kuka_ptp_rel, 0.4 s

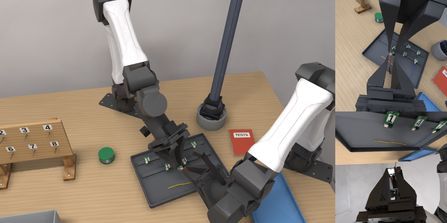R joints 46 -11 134 9 72 -16, 277 -12 92, 27 73 -63, -94 34 -1, 17. L joints 23 13 118 44 37 96, 292 26 107, -26 -76 -60, -94 33 0, 14. Camera 732 169 795, -64 -29 -71, -41 91 0

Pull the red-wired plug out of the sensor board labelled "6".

R: GRIP(12.2)
L: PTP_REL {A1 0.43, A2 0.00, A3 0.40, A4 -1.28, A5 0.02, A6 0.74}
L: GRIP(13.0)
